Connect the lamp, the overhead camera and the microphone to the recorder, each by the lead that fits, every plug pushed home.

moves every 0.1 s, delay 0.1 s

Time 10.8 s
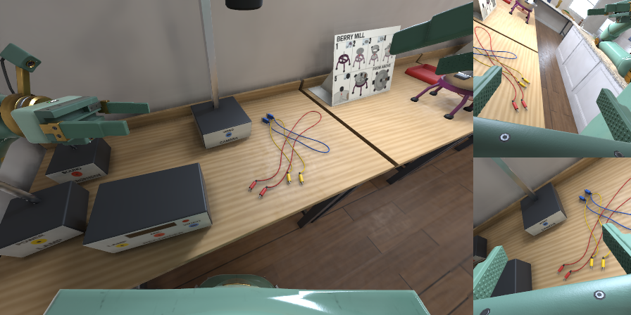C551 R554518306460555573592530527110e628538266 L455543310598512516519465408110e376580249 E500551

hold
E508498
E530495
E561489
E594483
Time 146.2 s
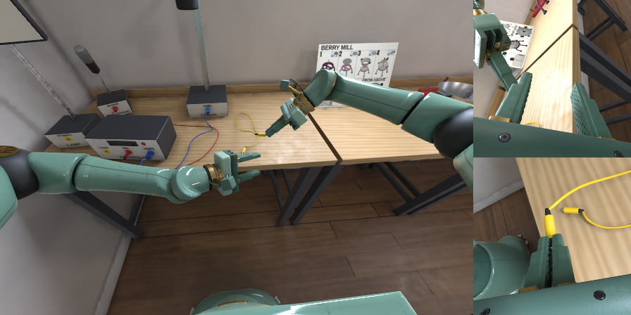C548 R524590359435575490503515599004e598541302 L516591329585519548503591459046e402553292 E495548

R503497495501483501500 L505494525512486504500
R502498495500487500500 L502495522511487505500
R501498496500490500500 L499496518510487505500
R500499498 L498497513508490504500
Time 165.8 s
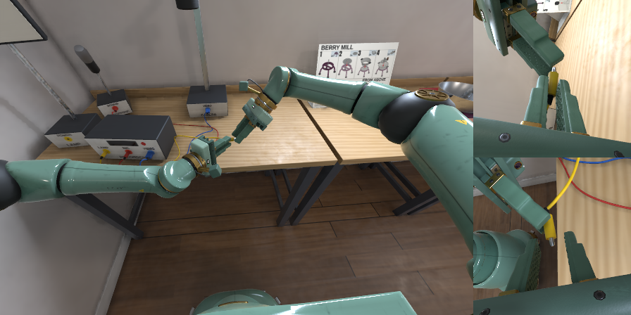C548 R496589351439574472474514596029e577539311 L493588349563511577501599486011e394555286 E495548

R515482506
R520476508
R524477503500502501500 L495500498500498499500
R529486492499505504500e537494487 L487502495499495497500
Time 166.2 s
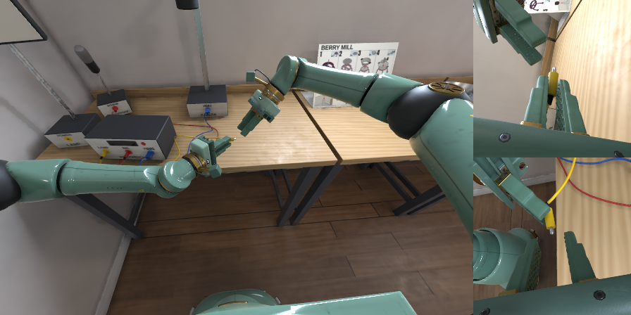C548 R502581354439574473474514596029e579535310 L493588349563511577501599486011e394555286 E495548

R532495480498507507500 L475505489498491495500
R533503472498507507500 L462507484498487493500
R532508467498506506500 L453508481498485492500
R530509465498505505500 L450508481498485492500
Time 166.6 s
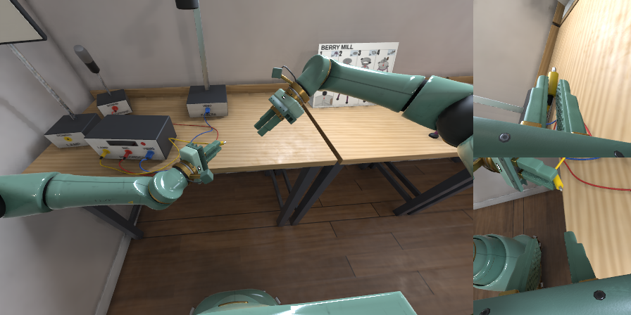C548 R516579347431568478483514597029e599536301 L482591345554509584509598483011e387559279 E495548

R530509463498504505500 L450508481498486492500e477508467
R530508463498504504500 L450508482498486492500e478504467
R529508462498505504500 L449508482498485492500e479503466
R528507461499506503500 L448507483498485492500e481500467
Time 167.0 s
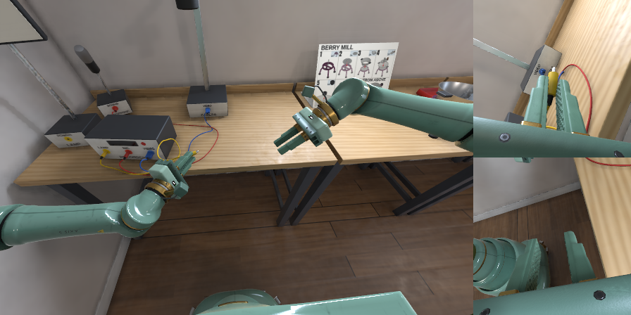C548 R529583331424563482489515598029e617540286 L460594337536507593524595483011e376563265 E495548

R528505461499506502500 L448506484498486492500
R527504461500506502500 L448506485498487492500
R526504461500506501500 L447506486497487492500
R524504462500506500500 L446506487497486492500
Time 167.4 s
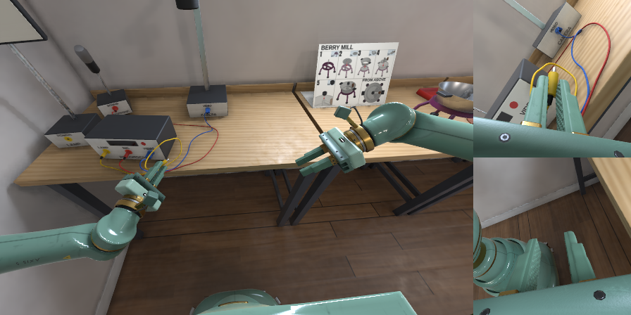C548 R541585315420559490498515599029e631540264 L437597330517508598539591486011e368561250 E495548

R521503467500506500500 L446506489497486493500
R516502474500505501500 L446505491497487493500
R510501483500503500500 L446505493497487493500
R504500493 L446505494497487493500
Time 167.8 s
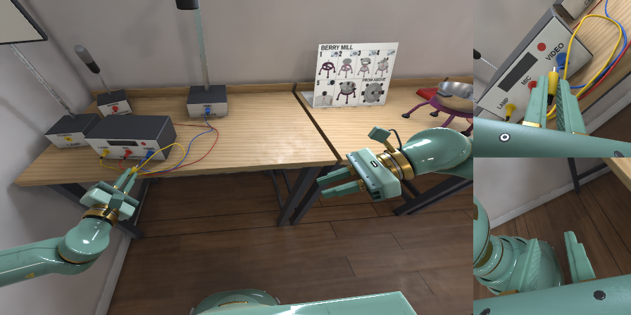C548 R550586301419559498508515599029e636538244 L414600326498512599551585490011e363555237 E495548

R501500498500500500500 L445504497496488493500
L446504499496488493500
L447503501496489493500
R500500500 L447504504496489493500
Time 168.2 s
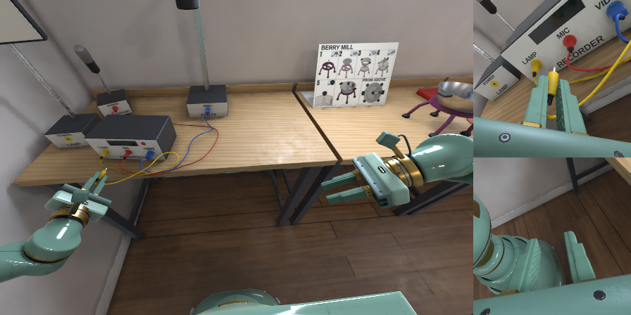C548 R551586299419559499509514599029e636537241 L390602324482519596561579496011e360548229 E495548

L448503509496489494500
L448502513495490494500
L450502516495491494500
L452502520495491495500
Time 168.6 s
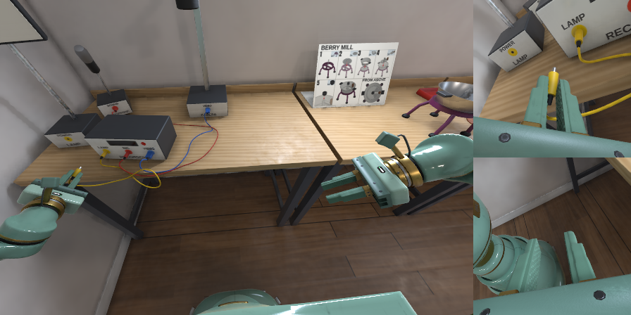C548 R551586299419559499509514599029e636537241 L366604328469527591569572502011e360544226 E495548

L455501524495491496500
L458501528495492496500e502505522
L462501533496493496500
L465501537496493497500
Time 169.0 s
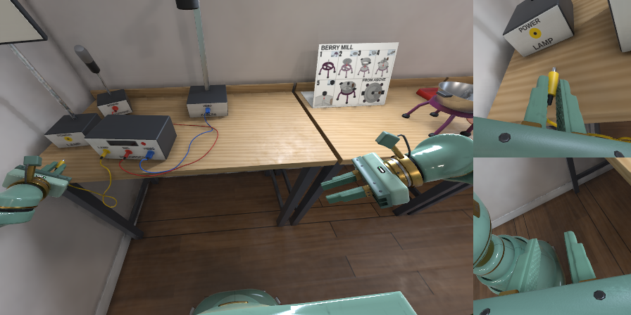C548 R551586299419559499509514599029e636537241 L346605339460536584574567506011e360545232 E495548

L470503537496494498500
L476503536496496498500
L483503532497497499500
L491504525499498500500
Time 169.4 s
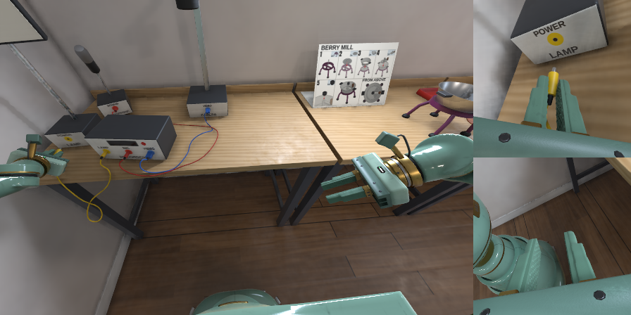C548 R551586299419559499509514599029e636537241 L332606355455543578576564509011e364549247 E495548

L496503516
hold
hold
hold
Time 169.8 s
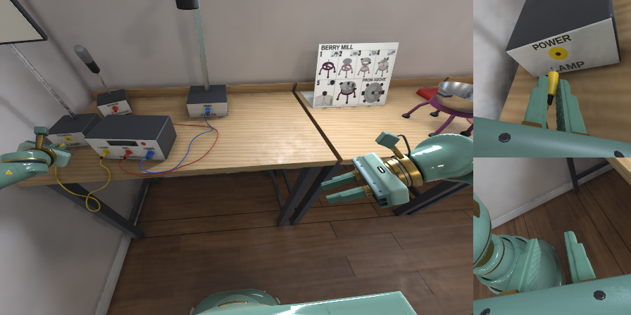C548 R551586299419559499509514599029e636537241 L329608362453544577576564510011e368552256 E495548

hold
hold
hold
hold
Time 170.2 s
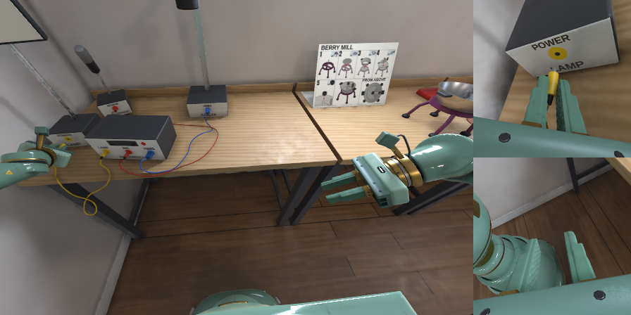C548 R551586299419559499509514599029e636537241 L329608362453544577576564510011e368552256 E495548

hold
hold
hold
L501499504
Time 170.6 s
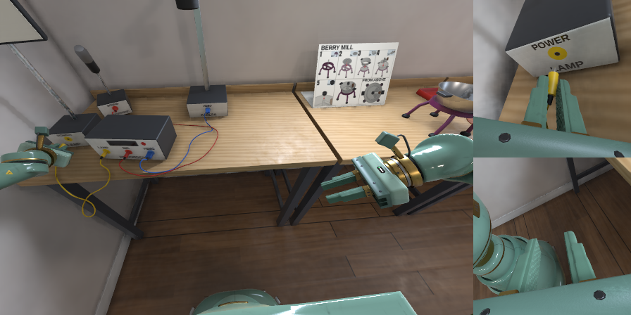C548 R551586299419559499509514599029e636537241 L329608362453544577576564510011e368552256 E495548

L501498507501501501500
L500498509
L500499509
L500499506
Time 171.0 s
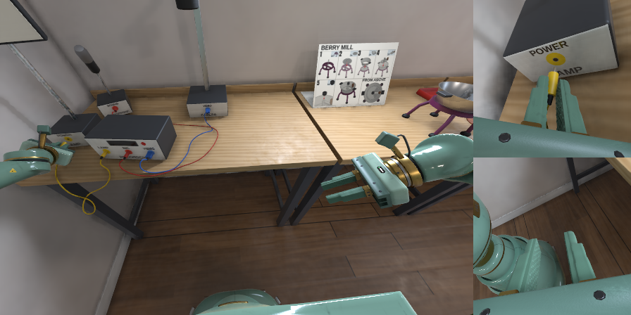C548 R551586299419559499509514599029e636537241 L329607365454543578576565509011e369552258 E495548

hold
hold
L500499499
hold
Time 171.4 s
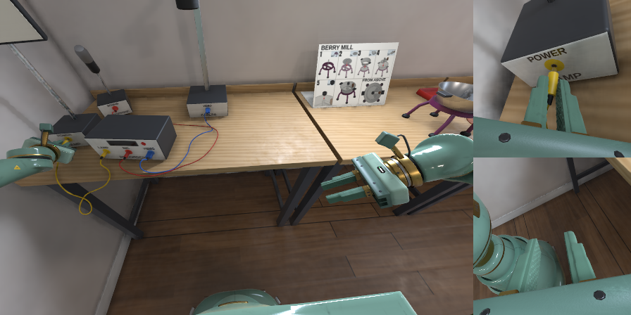C548 R551586299419559499509514599029e636537241 L330607366454543578575565509011e370553260 E495548

hold
hold
hold
L500499501501501500500
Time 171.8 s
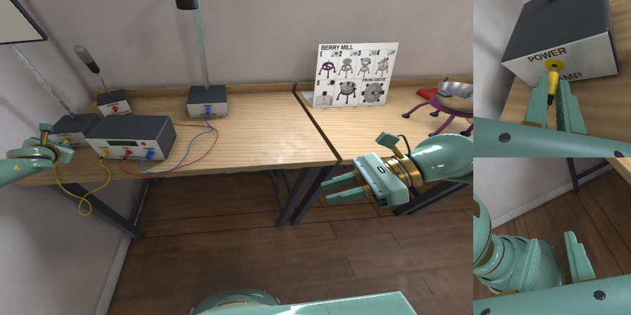C548 R551586299419559499509514599029e636537241 L329607366454543578575565509011e370553259 E495548

L499499503
L499500506501501500500
L499499508
L499499510
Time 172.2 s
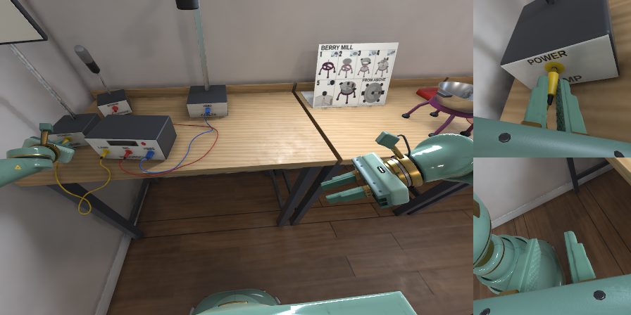C548 R551586299419559499509514599029e636537241 L329607368455542579576565509011e371553261 E495548

L498499512
hold
L499499507
L500499503
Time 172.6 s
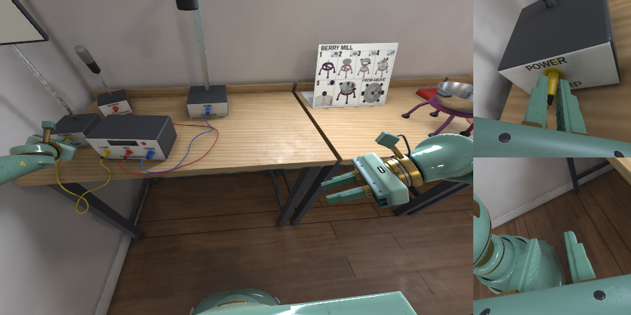C548 R551586299419559499509514599029e636537241 L329607370455542578576565509011e372553264 E495548

L500499501
L501498501
L501498501
hold
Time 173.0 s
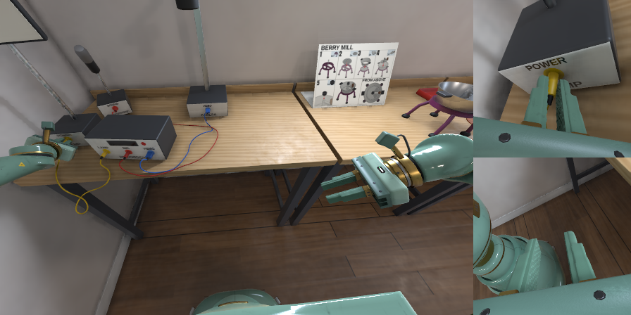C548 R551586299419559499509514599029e636537241 L329607370454542578576565509011e372553263 E495548

hold
L501498501501501500517
hold
hold
L500500500
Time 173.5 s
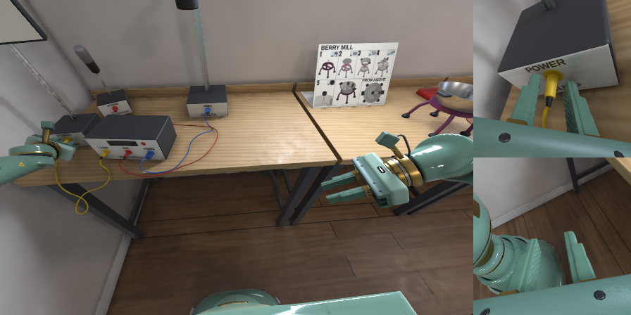C548 R551586299419559499509514599029e636537241 L329607370455542579576565509028e372553263 E495548

L502498496
L506494488
L511490480
L515487474
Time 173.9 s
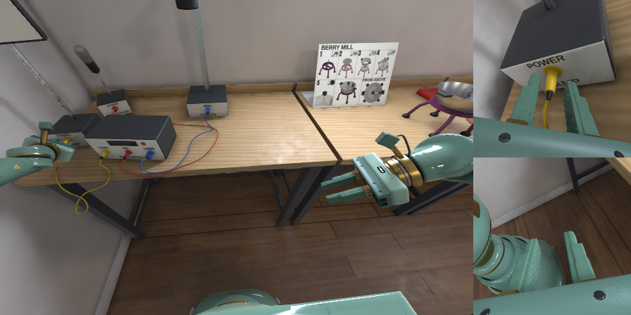C548 R551586299419559499509514599029e636537241 L331605366455541579576565509028e370552260 E495548

L517481470500500500522
L518474468
L519470467
L518470468
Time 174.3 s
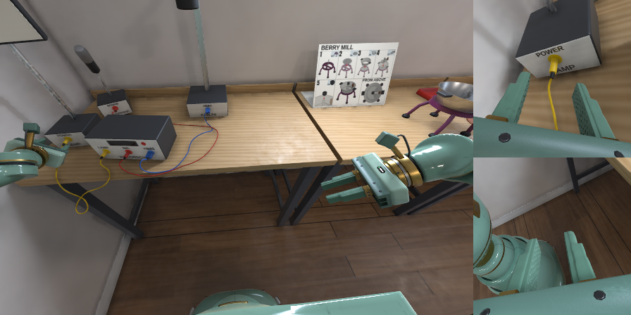C548 R551586299419559499509514599029e636537241 L338596353455541579575565509050e363546245 E495548

L516474473
L513480479
L508487486
L503494494
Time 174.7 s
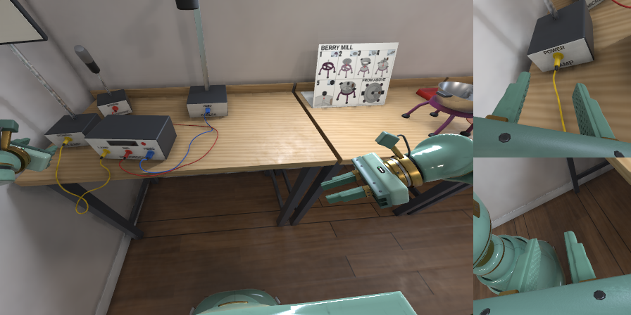C548 R551586299419559499509514599029e636537241 L345586343455541579576565509050e360541231 E495548

hold
hold
hold
L500499499
hold
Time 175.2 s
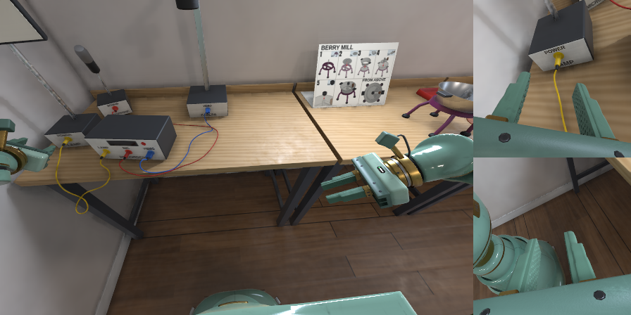C548 R551586299419559499509514599029e636537241 L345585342455541579576565509050e360540230 E495548

hold
hold
hold
hold
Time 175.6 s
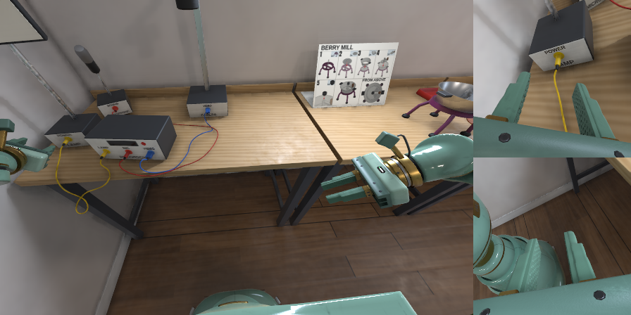C548 R551586299419559499509514599029e636537241 L345585342455541579576565509050e360540230 E495548

hold
hold
hold
hold
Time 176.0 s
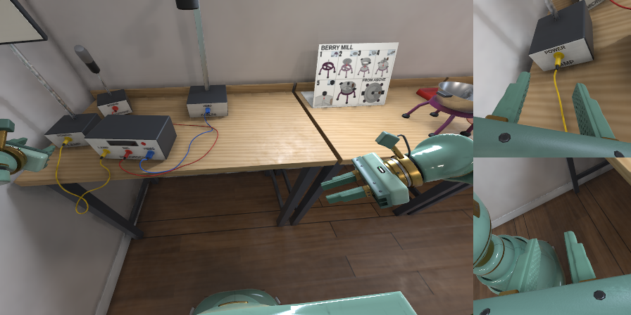C548 R551586299419559499509514599029e636537241 L345585342455541579576565509050e360540230 E495548

done
